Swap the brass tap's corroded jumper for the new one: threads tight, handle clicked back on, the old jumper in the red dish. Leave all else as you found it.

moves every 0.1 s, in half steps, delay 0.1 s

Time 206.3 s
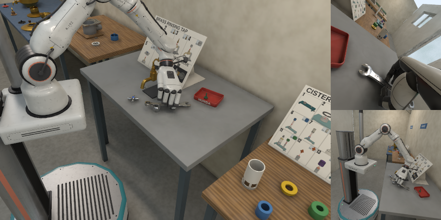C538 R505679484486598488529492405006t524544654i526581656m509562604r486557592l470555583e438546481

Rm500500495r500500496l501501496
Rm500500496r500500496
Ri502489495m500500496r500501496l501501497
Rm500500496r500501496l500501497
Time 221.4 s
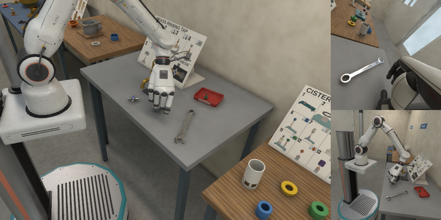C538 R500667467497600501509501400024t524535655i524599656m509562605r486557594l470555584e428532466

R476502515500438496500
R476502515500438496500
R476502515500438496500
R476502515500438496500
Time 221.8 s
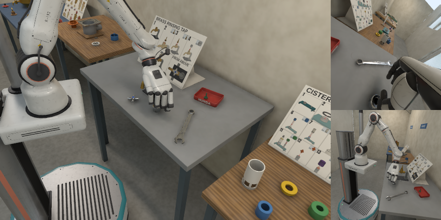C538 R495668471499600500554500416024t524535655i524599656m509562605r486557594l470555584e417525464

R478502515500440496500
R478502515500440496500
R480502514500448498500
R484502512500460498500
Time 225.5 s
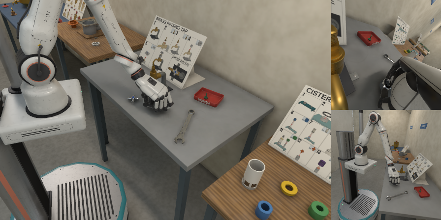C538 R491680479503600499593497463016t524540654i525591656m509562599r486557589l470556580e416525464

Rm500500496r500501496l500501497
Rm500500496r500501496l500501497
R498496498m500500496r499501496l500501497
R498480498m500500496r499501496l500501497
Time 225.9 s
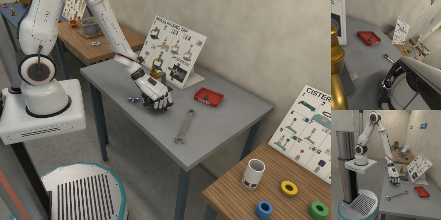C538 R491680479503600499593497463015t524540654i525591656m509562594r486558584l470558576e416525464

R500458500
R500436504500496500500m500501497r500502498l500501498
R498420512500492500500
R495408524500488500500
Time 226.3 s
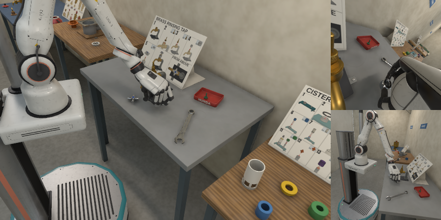C538 R491670480503600499594497465016t524540654i525591656m509563590r486560580l469559573e409521460

R495400536500484502500m500501500r499501499
R495398542500482502500
R495398544500480502500
R495402548500478502500
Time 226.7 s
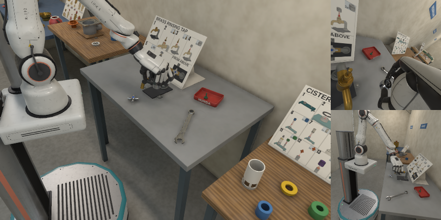C538 R490648488504600499597496476016t524540654i525591656m509564589r485561580l469560572e392517450

R495408554500476502500
R492430574500468502500
R490460584500462504500
R492490572502468502500
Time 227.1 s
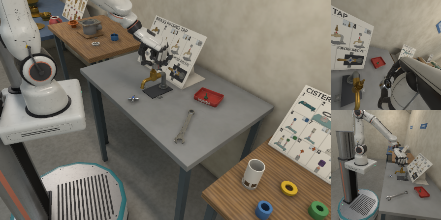C538 R488631502504600499600496497016t524540654i525591656m509564589r485561580l469560572e382516444

R495510546502478502500
R496514520
hold
hold
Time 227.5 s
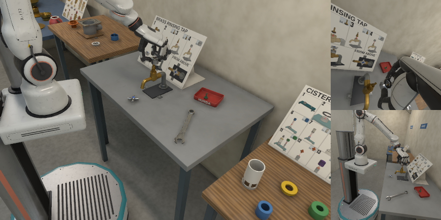C538 R487632510503600499599497510016t524540654i525591656m509564589r485561580l469560572e385516446

hold
R496500518
R491502538500500500500
R491514538498500500500
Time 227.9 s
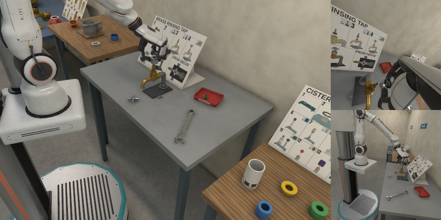C538 R486633513503600500599497510016t524540654i525591656m509564589r485561580l469560572e385516446

R495526524
R498536508
R498540500500498500500
R498540498
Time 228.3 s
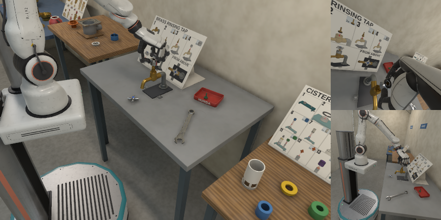C538 R486639517502600498599498510016t524540654i525591656m509564589r485561580l469560572e390516451

R498536498
R500520498
hold
R498498498
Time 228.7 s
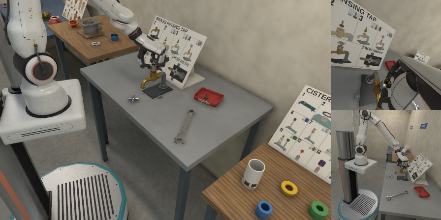C538 R486645517502600498599498511016t524540654i525591656m509564589r485561580l469560572e394517454

hold
hold
R500502498
R500506498
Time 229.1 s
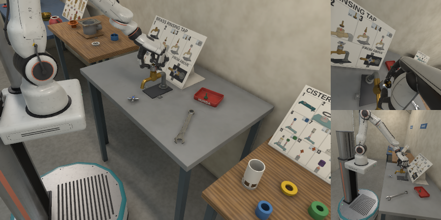C538 R485645517503600498599498511016t524540654i525591656m509564589r485561580l469560572e393517454

R500508498
R500508498
R498508498
R498510498
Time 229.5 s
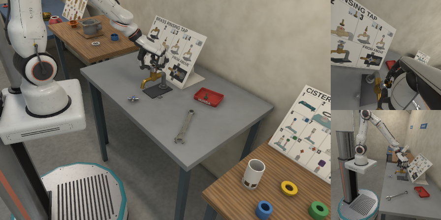C538 R485647517503600498599498511016t524540654i525591656m509564589r485561580l469560572e394517455

hold
R500498498
hold
hold
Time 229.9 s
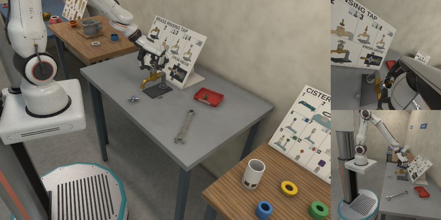C538 R485647517503600499599497511016t524539654i525590656m509564589r485561580l469560572e395517455

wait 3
R500502498
R500502498500504500500
R500502498500522500500
R498502498500546500500
R498502498500570500500
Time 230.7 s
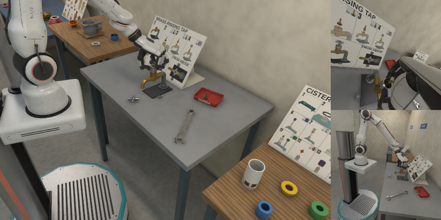C538 R485647517503600498600497504016t524539654i525590656m509564589r485561580l469560572e395518456

R498502498500588500500
R498502498498600500500
R498502500498604502500
R498502500498606502500
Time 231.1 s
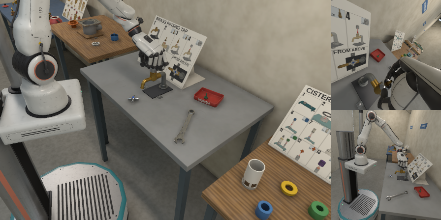C538 R485647517502600498584497446017t524539654i525590656m509564589r485561580l469560572e402521468

R498502500500606502500
R498504500500608502500
R498504500500606502500
R500504500500606504500
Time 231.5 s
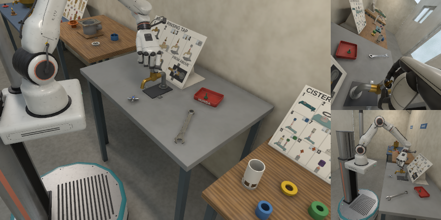C538 R484648518500600498520498402017t524539654i525590656m509564589r485561580l469560572e415531482

R500504500500606504500
R500504500502608502500
R500504500502606500500
R500502500502604502500
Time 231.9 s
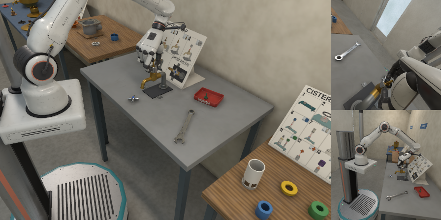C538 R484648518498600499444498417016t524540654i525590656m509564589r485561580l469560572e430542486

R500504500504604502500t502506499i501495498
R500504498504588502500t500502500i500498500
R500502498504566500500t499500500i500500501
R498502498504538500500t499499500i500501500
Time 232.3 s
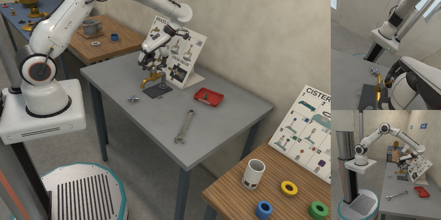C538 R484648519498600500403498477017t524540653i525591655m509564589r485561580l469560572e438544480

Rt500498500i500502500
Rt500498500i500502500
Rt500495501i499505500m500500501r500500501l500500501
Rt500495501i499505500m500499507r500498506l500500504
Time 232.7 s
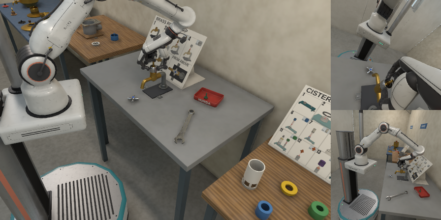C538 R484648519497600502400498493020t523537654i525593656m509564589r485561580l469560572e438543477

R500498498500500500500t500498500i499504500m500497510r500498505l501497507
Rm500498511r500498509l502495506
R498498496500486500500t501501500i500501500m500500508l501498506
R498498496500464500500m500501505r500499507l501499505
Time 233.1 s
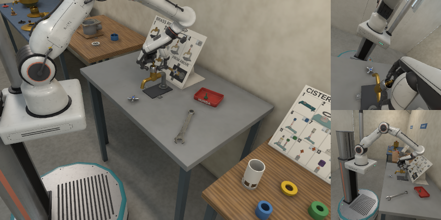C538 R484648519497600502400497493025t523533654i524598656m509561599r485558587l469556579e438543477

R496498496498438498500m500500503r500500503l501500503
R496498496498414498500r500500502l501500502
R496496496496398500500r500500501
R496496496494396500500l500500501
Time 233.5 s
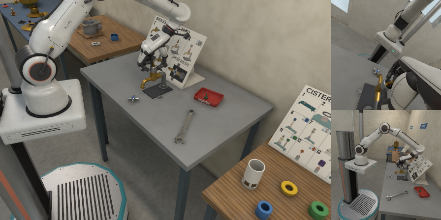C538 R484648518498600501413499451025t524534654i524599656m509561605r486557593l470555584e435544482

R498496496496396498500
R500496494496394498500
R500496494496394498500
R502496496498392500500
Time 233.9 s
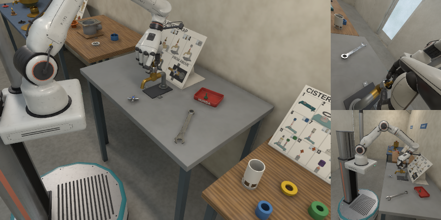C538 R484648517499600499472498404025t524534654i524599656m509561605r486557594l470555585e424538486

R502496496498394500500
R502496496498396498500
R500496498500396498500
R500496498502396498500t499502500
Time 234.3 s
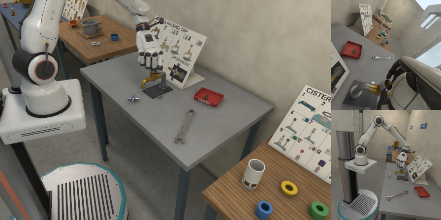C538 R485648517501600497549497413025t524533655i524599656m509561605r486557594l470555585e410527478

R500496500502398498500i500496500
R500498500502402498500
R500498500502410498500t500501500i501496501
R500498498502430498500i500496500
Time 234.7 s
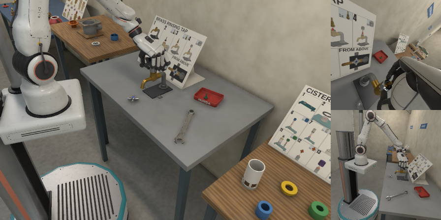C538 R486648517502600499596498472023t524534655i524596656m509561605r486557594l470555585e399519462

R498496498502452498500i501495500
Ri501495500
R500496498502504500500i501495500
R500500498502530500500i500495500
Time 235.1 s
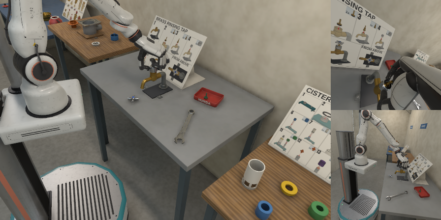C538 R486647517503600500600497509020t524535655i525590656m509561605r486557594l470555585e395517455

R498500498500556500500t500504499i500499499l501500499
R496500498500578498500t500508498i500497498m500500497r500500497l501501497
R496500498500592498500t501510498i501494497m500499495r500500496l501501496
R496498498498600500500t501509498r500500496l501501496
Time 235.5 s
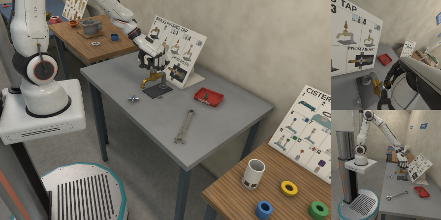C538 R486648517503600500596497471018t523536655i525589656m509561604r486557593l470556584e398519462

R496500498498604502500t501510497i501492497m500500495r500500496l501501496
R496500498498604502500i501493497m500500495r500501496
R496500498500606502500t502509497m500500496r500501496l500501497
R498500498500606502500m500500496r500501496l500501497
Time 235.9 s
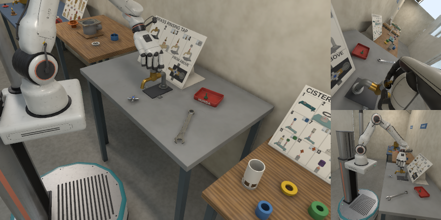C538 R485648517503600498549497413016t523537655i525588656m509561597r486558587l470557578e409527477

R498500500500604502500m500500496r500501496l500501497
R498502500500606502500
R498502500502606502500m500501497r500501497l500501497
R498500500502604502500
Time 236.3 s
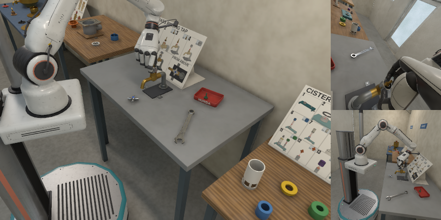C538 R484648517501600497472497404016t524537655i525588656m509561592r486559583l470558575e424538486

R500500500502606502500m500502498r499502498
R500502500504604502500
R500500498504598502500t501506499i501495498r500501499
R500500498504578500500t500501500i500499500m500499501r501499500
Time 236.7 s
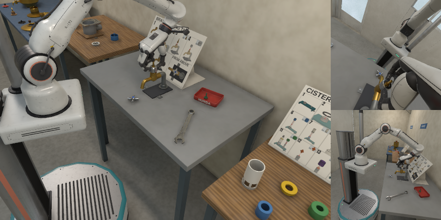C538 R484648518498600497412497452017t524537654i525588656m509563590r486560580l469559573e436545483

R500500498504556500500t500499500i500501500
R498500496504528500500t500498500i500501500
R498500496504508500500t500498500i500502500
Rt500498500i500502500
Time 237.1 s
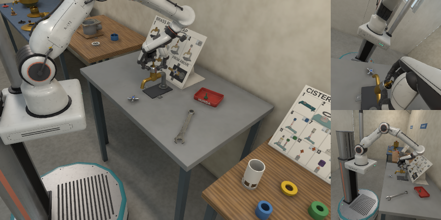C538 R484648519497600499400497493019t523535655i525590656m509562591r487559580l469559572e438544478

Rt500494501i499509500m500499504r499499503l500499502
R500498498m500499508l501496504
Rt500499500m500500509r500498508l501497507
R500498498500494500500t500504499m499501509r500499505l501499504
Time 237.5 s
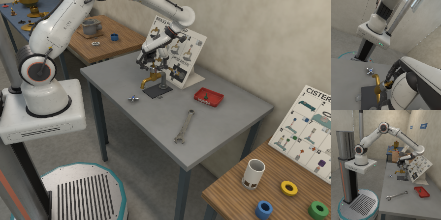C538 R484648519497600500400497493028t523530655i524597656m509561595r486558583l469557575e438543477

R498498496500476500500l500500503
R496498496500452500500m500500504r500500503l500500502
R498498496500424500500m500500502l500500502
R500498496498404500500r500500503l501500502
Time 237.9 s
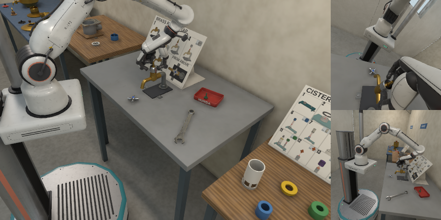C538 R484648518497600500403497475026t523533654i524599656m509562604r486557588l469556580e437544480

R500500496498398500500r500500503l501500502
R498498496498396498500t501501500r500500503l501500503
R500498494498394498500
R500496494496394498500t500501500l500500502
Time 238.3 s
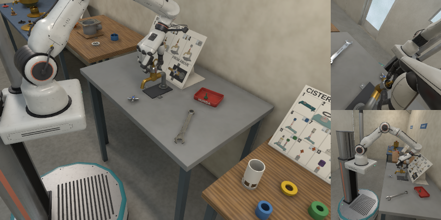C538 R484648518498600499446498416025t523534654i524599656m509562605r486557593l470556583e429541486

R502496496496394498500
R502496496498394498500
R502496496498396498500
R502496498500394498500
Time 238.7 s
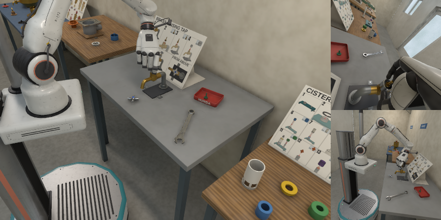C538 R485648517500600498522498402025t523534654i524599656m509562605r486557594l470556585e415531482

R502496498500396498500
R502496498500396498500i500497500
R502496500502400500500i500495500
R500498498502406500500t500501500
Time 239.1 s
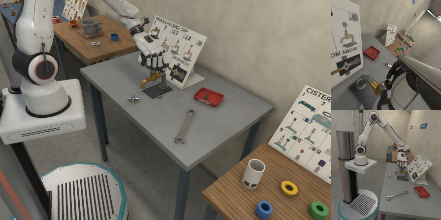C538 R486648517502600498585497447025t524534654i524598656m509562605r486557594l470556585e403521468

R500498498502420498500i501495500
R498496498502438498500i501495500
R498496500504466498500i501495500
Ri500495500
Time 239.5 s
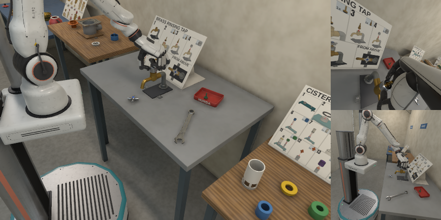C538 R486648517503600499600497504022t524534655i525592657m509562605r486557594l470556585e396518457

R500498498502518500500i500495500
R500498496500544500500t500503500i500499499
R496498498500568500500t501507499i501497498m500500498r500500498l500500498
R496498498500586498500t501509498i501495497m500500495r500500496l501500496
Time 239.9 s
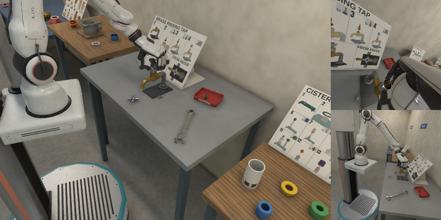C538 R486648517503600500600497494020t523534655i525589657m509561605r486557594l470556585e396518458

R498500498498598498500t502509497i501494497r500500496l501501496
R498500498498604500500t502510497i501493497m500500495r500500496l501501496
R496500500500604502500m500500496r500500496l501501496
R498500500500604502500i501493498m500500496r500500496
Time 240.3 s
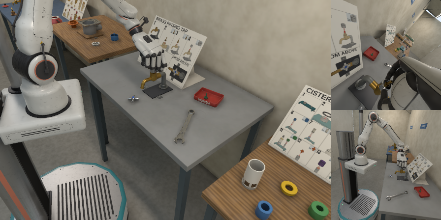C538 R485648517503600499572497431017t523537655i525588656m509562599r486557589l470557580e405523472

R498500498500604502500m500500496r499501496l500501497
R498500500500604502500m500500496r499501496l500501497
R500502500500606504500m500500496r500501496l500501497
R500502500500608504500m500501496r500501497l500501497
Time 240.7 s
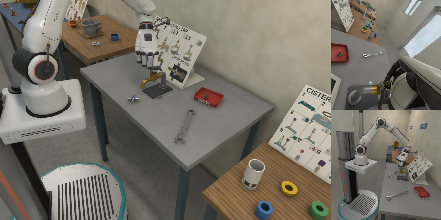C538 R484648517502600497503497400016t523537655i525588657m509562594r486558584l470558576e418534484

R500502500502606502500
R500502500502604502500m500502498r499502498
R500502500502604502500
R500502498504606500500t502508498i501494498l500501499
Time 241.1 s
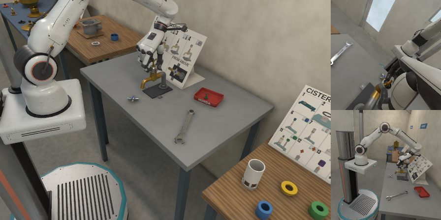C538 R484648518499600497431497428017t523537655i525588656m509563590r486559581l469559573e432543486

R500502498504590500500t500503499i500497499l500501500
R500500498504568502500t500500501i500500501m500499501r500499501l500500501
R500500496504540502500t500499500i500501500
R500500496504516500500t500499500i500502500l501499500
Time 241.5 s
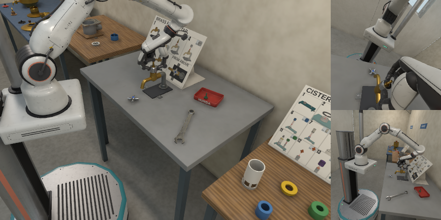C538 R484648519497600498401497486018t523536655i525588657m509564590r486559580l469560573e438544479

Rt500498499i500502499
R498500498t500496500i499504500
Rt500495501i499509500m500499507r500499503l501498505
R498498498502496500500t501498500m500499508r500499508l500498504
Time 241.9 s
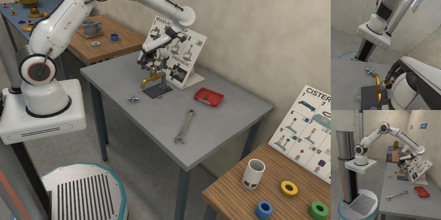C538 R484648519497600500400497493022t522533654i525591656m509563590r486559581l469559573e438544477

R498498496500476500500t501502500m500500509l501497505
R498498496500452500500m500500508l501497504
R498498496500424500500t500503500m500500506r500500503l501498504
R498498496500404498500m500500504r500500503
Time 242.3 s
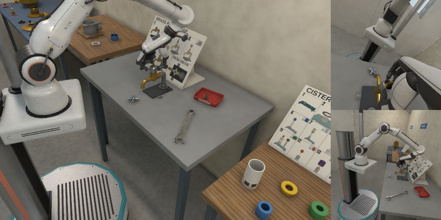C538 R484648518497600500403497475027t523533655i524599656m509562601r486557589l470555579e438544480

R498498496498396498500t500501500r500500503l501500502
R500498496496396500500r500500503l501501502
R502498494496394500500
R502498494498394498500l500501502
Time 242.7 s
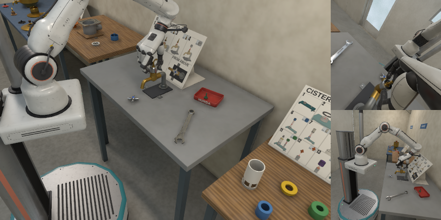C538 R484648518498600499446498416025t523534655i524599656m509562605r486557592l470554583e429541486

R500496496498396498500
R500494496498396498500
R502494496498396498500
R504496498500396498500
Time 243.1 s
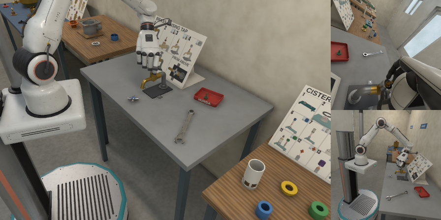C538 R484648517500600498522498402025t523534655i524599656m509562605r486557594l470555584e415531482

R504496498500396498500
R502496498500396498500t500501500i500497500
R500496500502400498500i500495500
R500498500502402498500i500495500
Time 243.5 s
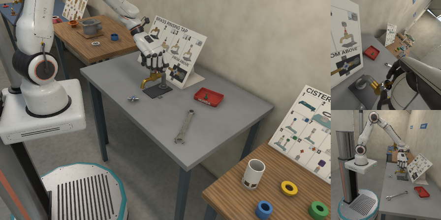C538 R486648517502600498584498446025t524534655i524599656m509562605r486557594l470555584e403522468

R500498498502420498500i500495500
R498496498502442498500i501495500
R500496498504466498500i501495500
Ri501495500
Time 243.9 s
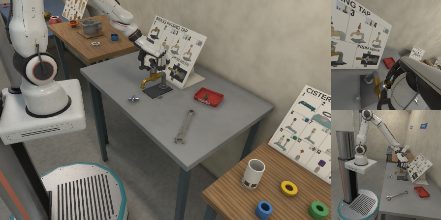C538 R486648517503600499600497503021t524535655i524592657m509562605r486557594l470555584e396518457

R498498498502518500500i500495500
R498498498500544500500t501503499i500499499
R498498498500568500500t501506499i500497498m500500498r500500498l500500498
R498498498500586500500t501508498i501494497m500500495r500500496l501500496
